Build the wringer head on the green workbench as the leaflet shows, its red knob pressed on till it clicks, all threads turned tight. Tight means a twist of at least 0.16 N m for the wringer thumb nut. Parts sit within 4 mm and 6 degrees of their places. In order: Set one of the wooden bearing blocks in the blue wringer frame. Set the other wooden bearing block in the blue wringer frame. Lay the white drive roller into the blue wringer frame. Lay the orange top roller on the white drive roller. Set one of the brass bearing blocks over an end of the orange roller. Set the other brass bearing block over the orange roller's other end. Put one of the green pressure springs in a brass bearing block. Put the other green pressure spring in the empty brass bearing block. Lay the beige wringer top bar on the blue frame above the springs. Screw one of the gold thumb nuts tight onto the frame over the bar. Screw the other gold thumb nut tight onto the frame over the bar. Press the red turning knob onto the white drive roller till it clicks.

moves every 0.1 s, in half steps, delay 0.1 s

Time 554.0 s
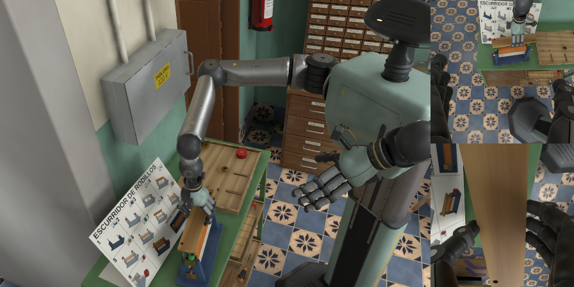C539 R476744447502600500598498480054t500463645i523535647m500535647r477535646e494642512 L550645391433567531543502590126t500576645i523426647m500426647r477426647e645627320

hold
hold
R500498503
R502498504
hold
R503498502
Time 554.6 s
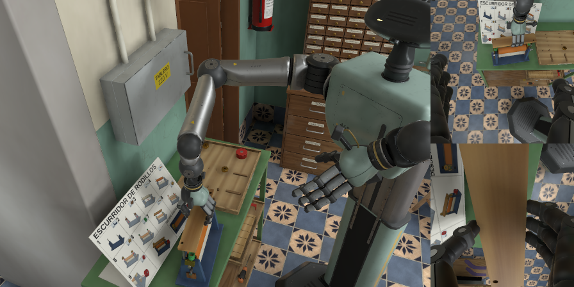C539 R476744447501600500598499479054t500463645i523535647m500535647r477535646e494642512 L551645391433567531543502590126t500576645i523426647m500426647r477426647e645627320

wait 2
R502500501
R503504500
R503508500
R502508501
R502508501
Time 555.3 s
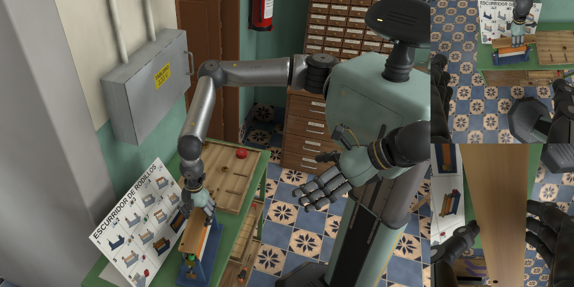C539 R476746447501600500598499479054t500463645i523535647m500535647r477535646e494643512 L551645391433567531543502590126t500576645i523426647m500426647r477426647e645627320

R502508501
R502508501
R503510502
R503510502
R502510501
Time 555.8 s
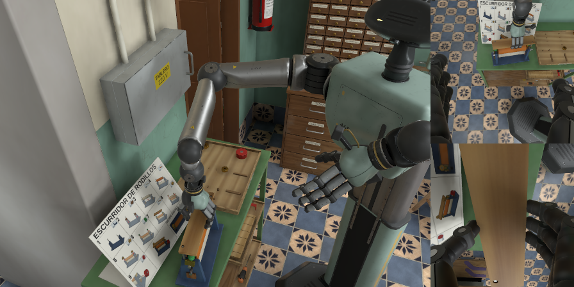C539 R476749447501600500598499479054t500463645i523535647m500535647r477535646e494645511 L551645391433567531543502590126t500576645i523426647m500426647r477426647e645627320

R502508501
R502508501
R502508501
R502508501
R503510502
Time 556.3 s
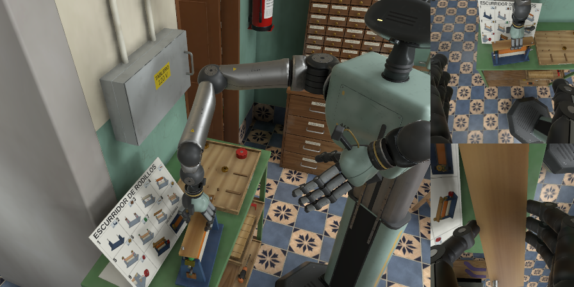C539 R476752447501600500598499479054t500463645i523535647m500535647r477535646e494646511 L551645391433567531543502590126t500576645i523426647m500426647r477426647e645627320

R503510502
R502508501
R502508501
R502510501
R502496501
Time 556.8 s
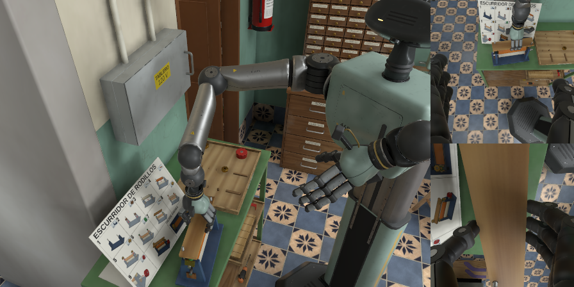C539 R476754447501600500598499479054t500463645i523535647m500535647r477535646e494648510 L551645392433567531543502590126t500576645i523426647m500426647r477426647e645627320

hold
hold
hold
R503498502
hold
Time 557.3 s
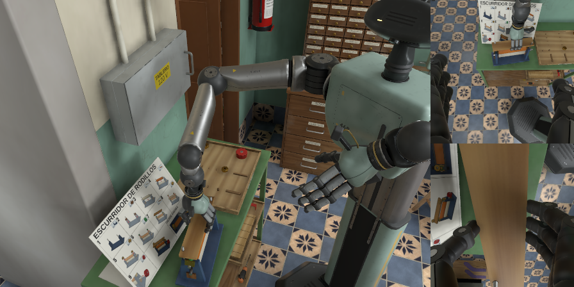C539 R476754447501600500598499479054t500463645i523535647m500535647r477535646e494648510 L550645391433567531543501590126t500576645i523426647m500426647r477426647e644627320

Rt500517496i500490498m500490498r500490498
Rt500503500i500498500m500498500r500498500
Rt500499500i500501500m500501500r500501500
hold
Ri500501500m500501500r500501500
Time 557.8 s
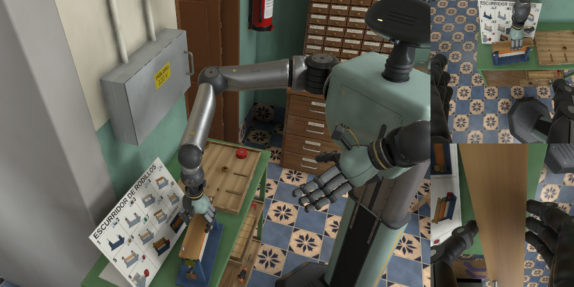C539 R476754447501600500598499479057t500461645i523536647m500536647r477536647e494648510 L551645391433567531543502590126t500576645i523426647m500426647r477426647e645627320

Rt500500499i500501500m500501500r500501500
Rt500497500i500504500m500504500r500504500
Rt500493500i500507500m500507500r500507500
Ri500505500m500506500r500505500
Rt500496500m500503500r500503500
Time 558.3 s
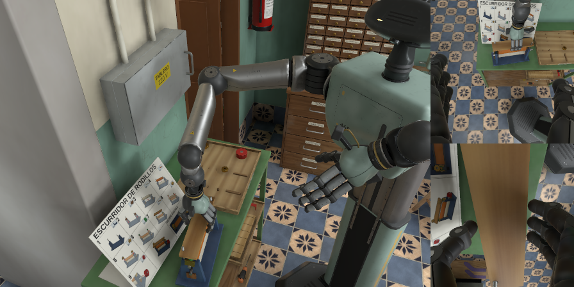C539 R476754447501600500598499479066t500457645i523541647m500541647r477541647e494648510 L551645391433567531543502590126t500576645i523426647m500426647r477426647e645627320

Rt500499500
hold
R500496503
R500486503
R503470502
R503452502
R503450502
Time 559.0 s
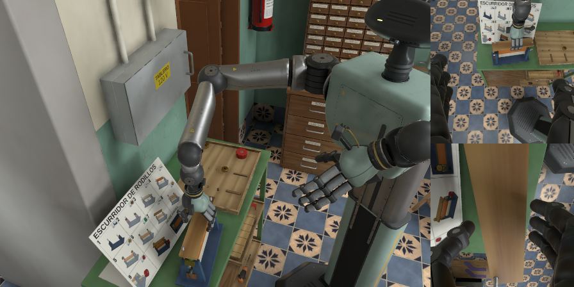C539 R476751447501600500598499479070t500455645i523542647m500543647r477542647e494646511 L551645391433567531543502590126t500576645i523426647m500426647r477426647e645627320

R502470501
hold
hold
hold
Rt500499501i500502500m500501500r500502500
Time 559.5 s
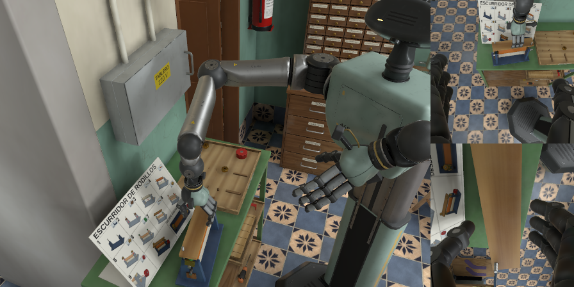C539 R476745447501600500598499479070t500455645i523542647m500543647r477543647e494643513 L551645391433567531543502590126t500576645i523426647m500426647r477426647e645627320

Rt500493502i500514501m500507501r500514501
Rt500484503i500530498m500518502r500529499
Rt500476501i500547489m500526500r500548489
R502498501t500478499i500540487m500524498r500541486
Ri500526487r500529484
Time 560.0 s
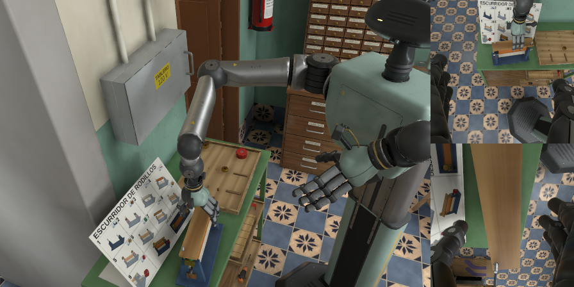C539 R476745447501600500598499479100t500441647i523572646m500560649r477572646e494643513 L551645392433567531543502590126t500576645i523426647m500426647r477426647e645627320

Rt500492498i500513491r500514490
Rt500494499r500508494
Rt500496499
R506498509497498505500t500504499i500505495m500497500
R515494523491492513500t500509500m500493500
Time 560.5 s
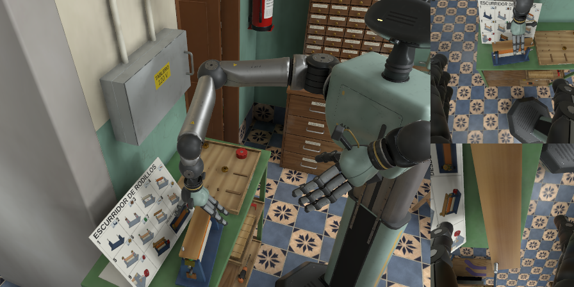C539 R476745447501600500598499479126t500425645i523598633m500574646r477602630e494643512 L551645391433567531543502590126t500576645i523426647m500426647r477426647e645627320

R528496544485484524500t500511499m500491500
R543504574477480535500t500510500m500490500
R552514596474476543500t500508500m500490500
R556522608479474544500t500506500m500489500
R552526610487474540500t500506500m500489500
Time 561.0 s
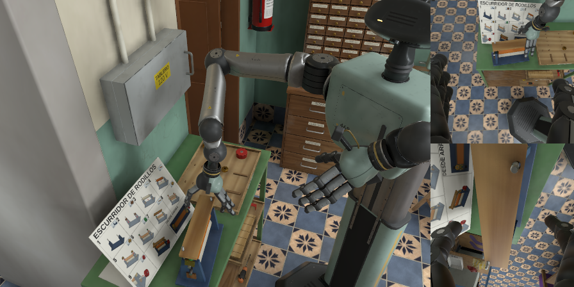C539 R484746461477596483597522493104t500439645i523598633m500561647r477601630e502645542 L551645391433567531543501590126t500576645i523426647m500426647r477426647e645627320

R546530608498476533500t500506500m500489500
R540532609508476527500t500506500m500489500
R535534610518474520500t500507499m500489500
R532534611526474516500t500508499m500488500
R528536608530472506500t500508500m500488500
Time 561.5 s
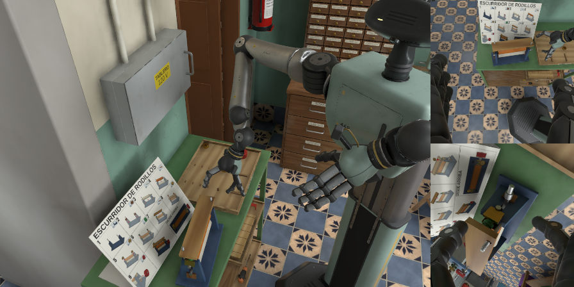C539 R495754491456587477586548517080t500447645i523598633m500544647r477601630e529648575 L551645392433567531543502590126t500576645i523426647m500426647r477426647e644627320

R525538611534470500500t500509500m500495500
R522540611538468495500t500509500m500495500
R520540610539466491500t500509500
R517540608536464487500t500509500
R514542608534462483500t500501500m500496500
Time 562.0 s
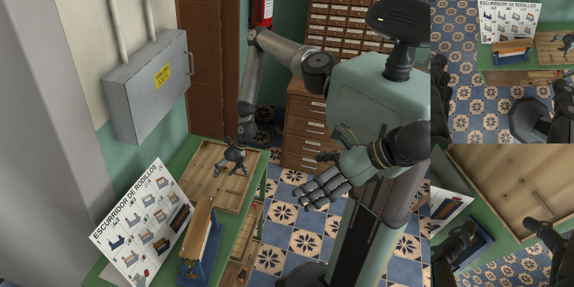C539 R502765522462592494576535555057t500458645i523598633m500533647r477601630e541644583 L551645392433567531543502590126t500576645i523426647m500426647r477426647e644627320

R512544611534456483500t500509499i500503498m500485497r500499500
R509542605532452483500t500502500i500504496m500500499r500501499
R507540598528448485500t500504500m500504500r500503497
R503534578523452489500i500503497r500504496
R504524550516462494500
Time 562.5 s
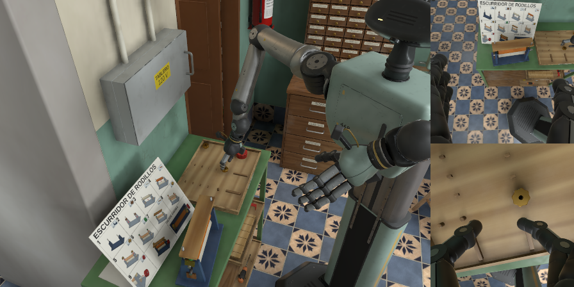C539 R504777551476597509547504588046t500465645i523601631m500529646r477600632e542643584 L550645392433567531543502590126t500576645i523426647m500426647r477426647e644627320

R502512521511474498500r500504496
R503504507r500504496
hold
R503498500500500500500
hold
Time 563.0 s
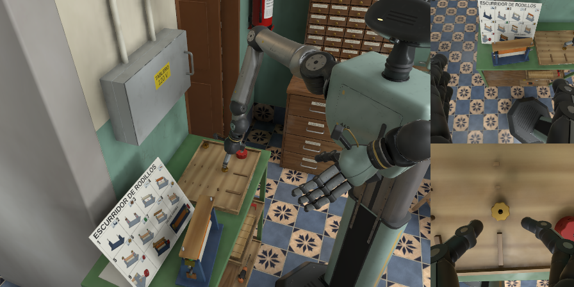C539 R504781558476596512528495596048t500466645i523603629m500532646r477600632e540644583 L550645392433567531543502590126t500576645i523426647m500426647r477426647e644627320

R502498501
R500506500
R497526500
R494540501
R494536501
R499526502t500503500m500498500r500503497
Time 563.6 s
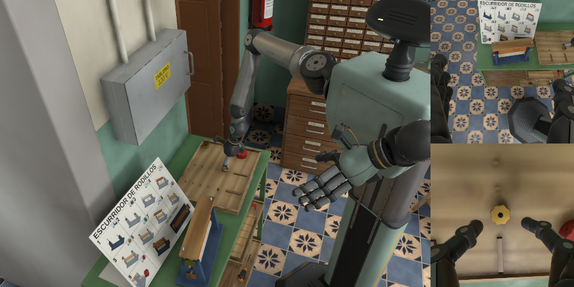C539 R503786558476596512528495596048t500466645i523603629m500532646r477600632e536647580 L551645392433567531543502590126t500576645i523426647m500426647r477426647e644627320

R502522501t500505500m500495500
R500520503
R499520502t500504499i500499501m500495499r500503497
R500516500t500501500i500500501m500500501
R501508498t500503500m500497500
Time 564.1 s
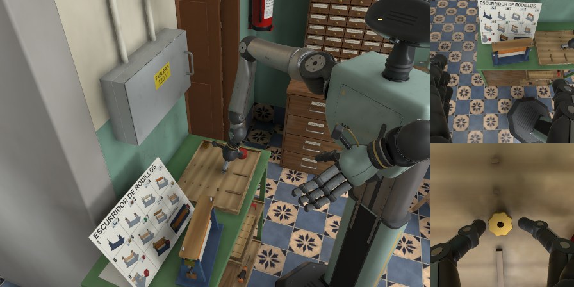C539 R503793559477596512528495596039t500470645i523602629m500527646r477599632e531651577 L551645392433567531543502590126t500576645i523426647m500426647r477426647e644627320

Rt500501500m500500501
hold
Rt500502500i500501499m500498500
Rt500505500m500494500
hold
Rt500505500m500494500
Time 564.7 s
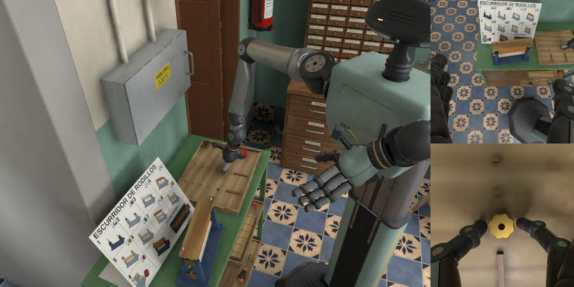C539 R502794559476596512528495596034t500473645i523601631m500525647r477599633e531652576 L551645392433567531543502590126t500576645i523426647m500426647r477426647e644627320

Rt500502500m500496499
Rt500507498i500499500m500489496r500502498
Rt500512496i500496503m500482493r500498501
Rt500513495i500494505m500481492r500496504
R502494501t500514496i500495504m500480493r500495504
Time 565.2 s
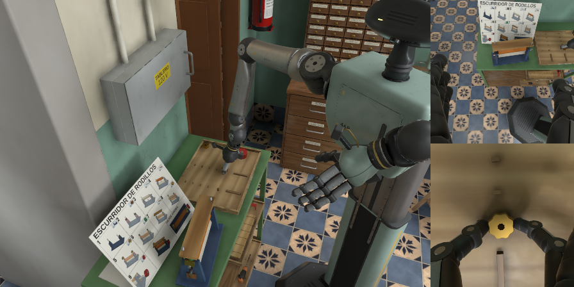C539 R502794559476596512528495596029t500475645i523596635m500521646r477595635e531652576 L550645392433567531543502590126t500576645i523426647m500426647r477426647e644627320

R502484501i500496503r500496503
R501472498i500496502r500496503
R501460498i500497502
R501452498
R503452500t500513496i500495503
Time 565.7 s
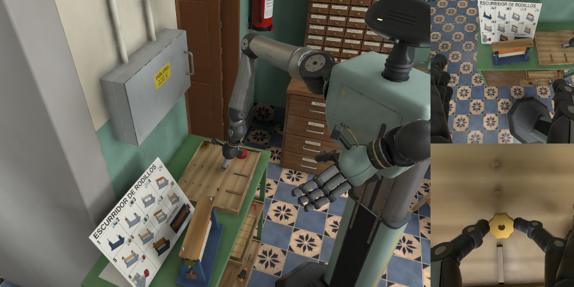C539 R502788559476596512528495596028t500475645i523590639m500521646r477590639e534649579 L550645392433567531543502590126t500576645i523426647m500426647r477426647e644627320

R503462500i500496502
R501482498
Ri500497502r500499500
Ri500496502
hold
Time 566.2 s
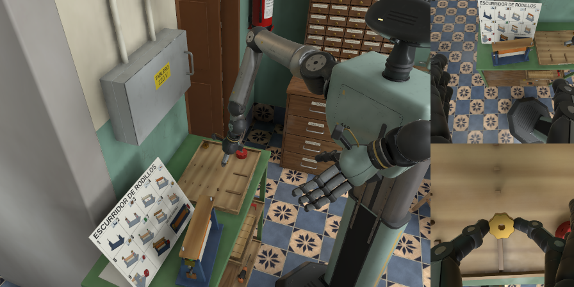C539 R502782559476596512528495596028t500475645i523585642m500521646r477588640e539644582 L550645392433567531543502590126t500576645i523426647m500426647r477426647e644627320

R503492495502496501500i500498501r500496502
R503478482503484502500i500498501r500494503
R501466461507474505500
R497458434511468508500r500495503
R495454413515464510500r500495502
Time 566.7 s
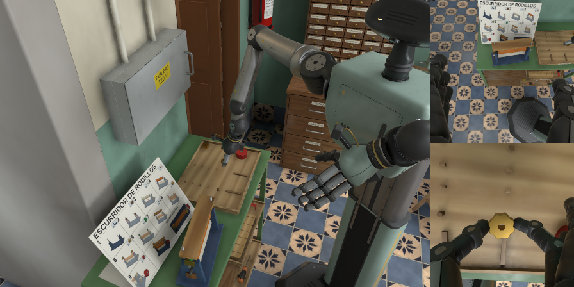C539 R502777553473595512515492599028t500475645i523581644m500521646r477583643e540643583 L551645392433567531543502590126t500576645i523426647m500426647r477426647e644627320

R492452401515464513500
R491452398514464512500
R491452398510464510500
R491452398508464506500
R491454403506464502500
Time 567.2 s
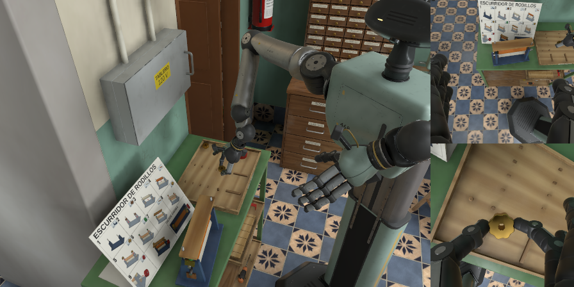C539 R499764526459591511482480596028t500475645i523580644m500521646r477578645e534646579 L550645392433567531543502590126t500576645i523426647m500426647r477426647e644627320

R489454401503464500500
R487452400501464496500
R485452401498462489500
R485452401496460485500
R484452405496458482500e458492455
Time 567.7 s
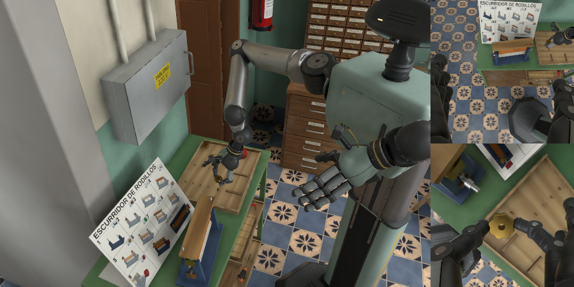C539 R495752498462592497448481584028t500475645i523580644m500521646r477578645e522651570 L550645392433567531543502590126t500576645i523426647m500426647r477426647e644627320

R485456411495456479500
R484462422494458481500
R491478450496466488500
R496490475496478495500
R500496490497490498500
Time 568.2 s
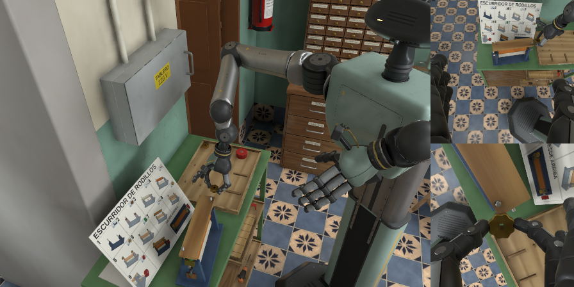C539 R491743478480596483420494560028t500475645i523580644m500521646r477578645e514649561 L550645391433567531543502590126t500576645i523426647m500426647r477426647e644627320

hold
R503498502499500502500
R502498501
hold
hold
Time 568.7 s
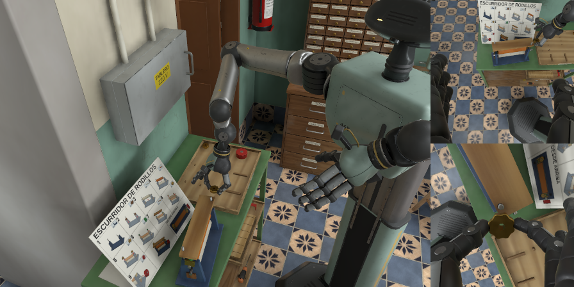C539 R491743477480596481419495558028t500475645i523580644m500521646r477578645e514649561 L551645392433567531543502590126t500576645i523426647m500426647r477426647e644627320

hold
R501498498
R499500494
R496500492
R494500491501500498500
R494500491
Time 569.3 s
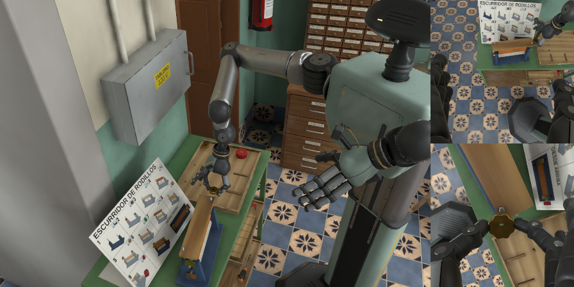C539 R490743476480596481419495558028t500475645i523580644m500521646r477578645e513649560 L551645392433567531543502590126t500576645i523426647m500426647r477426647e644627320

R496500492
R496500492
R496500492
R498504496
R503508500
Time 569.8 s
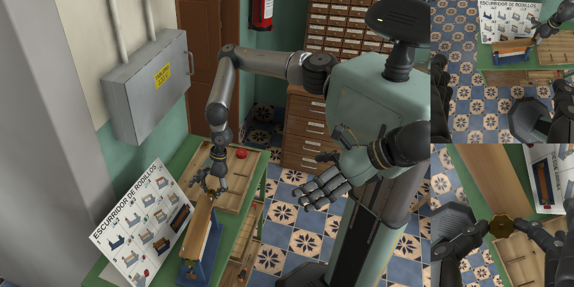C539 R488744474481597482419495558028t500475645i523580644m500521646r477578645e511650557 L551645392433567531543502590126t500576645i523426647m500426647r477426647e644627320

R503510502
R502510501
R502510501
R503510500
R503508500
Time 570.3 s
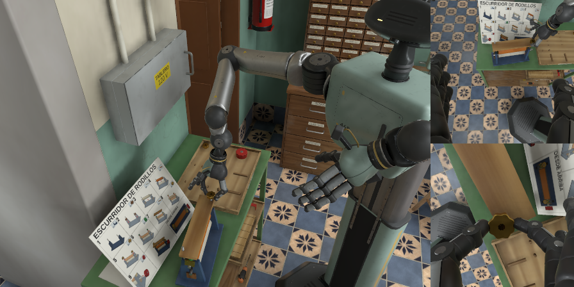C539 R488747474481597482419495558028t500475645i523580644m500521646r477578645e511651556 L551645392433567531543502590126t500576645i523426647m500426647r477426647e644627320

R502508501
R503508502
R504506501
R503498500
hold
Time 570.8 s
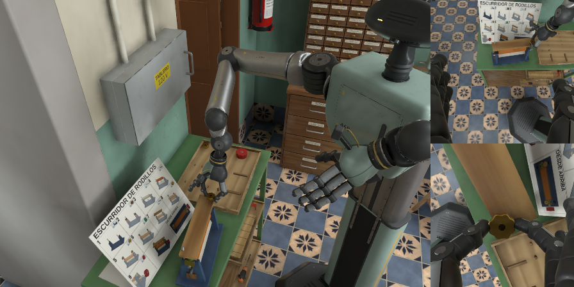C539 R488749474481596482419495558028t500476645i523580644m500522646r477578645e511652556 L551645392433567531543502590126t500576645i523426647m500426647r477426647e644627320

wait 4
Rt500508498m500488496
Rt500501500m500498500
Rt500499500m500501500
hold
Rt500499500
Rt500499500m500500499
Rt500496500m500503500
Rt500496500
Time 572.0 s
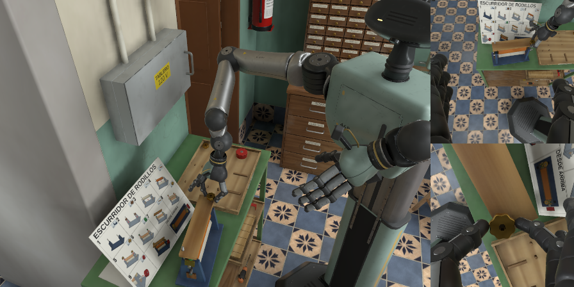C539 R488749474481596482419495558032t500474645i523580644m500524647r477578645e511652556 L551645392433567531543502590126t500576645i523426647m500426647r477426647e644627320

Ri500501499m500503500r500502499
R503498502t500499500i500512493r500512494
R502498501502500497500i500516490r500517491
R501498498509500491500i500517489r500516490
R500498497515498486500i500511491r500512491
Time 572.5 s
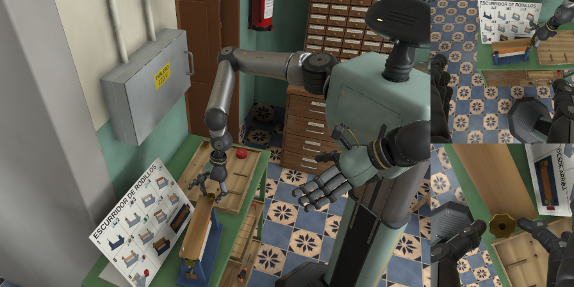C539 R488749474482597482419496558039t500470645i523589639m500527647r477588640e510652556 L551645392433567531543502590126t500576645i523426647m500426647r477426647e644627320

R500498497516498484500i500507494r500504496
R500500497517498483500i500504496
R501500498517498483500
R501498498514494488500t500503500i500502499m500497500r500508493e476490451
R503498500507484493500t500505500m500495500e483478468
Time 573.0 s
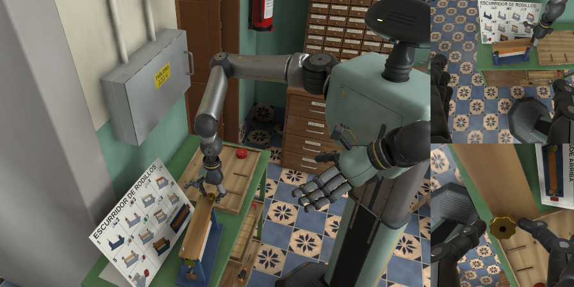C539 R488749473497600496417500556039t500470645i523601630m500527647r477594636e503652544 L550645391433567531543502590126t500576645i523426647m500426647r477426647e644627320

R502496501502480497500t500505500m500495500
R503498502500488500500t500505500m500495500
Rt500505500m500500499
R502498501t500503499m500494498r500503497
Rt500510496i500497502m500481493r500501499
